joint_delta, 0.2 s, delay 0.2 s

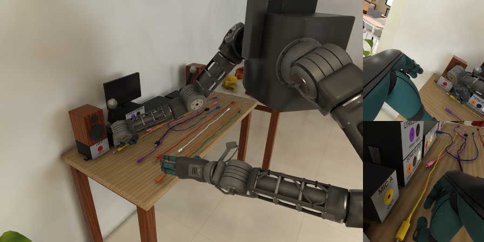R joints 32 7 -21 48 -24 -97 157, 571 -364 34, 34 -32 -88, -69 -72 0, 8, tips 18 30 106, 18 64 108, 7 44 74, -10 40 66. L joints -31 51 -15 134 61 -11 35, 348 101 247, 9 -89 -44, -99 -2 -15, 96, tips 15 12 123, 21 -106 124, 4 -106 125, -13 -107 122. Torso joints 491. Base. Camera 447 744 726, -14 -88 -46, -99 16 -1

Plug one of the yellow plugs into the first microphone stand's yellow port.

R525521516413507575494501t500500500i500500500m500500500r500500500 B500500500
